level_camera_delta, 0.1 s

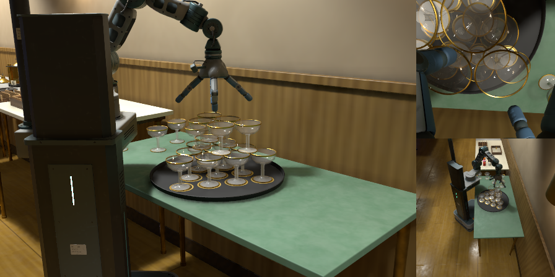R 17 283 1542, 0 100 0, -3 0 100, 105, tips 0 -62 157, 126 0 136, 0 61 157, -126 0 136. Base. Camera 1227, 0 26 97, 100 2 0

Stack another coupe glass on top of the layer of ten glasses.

R461500540500488500499t500500500i500500500m500500500
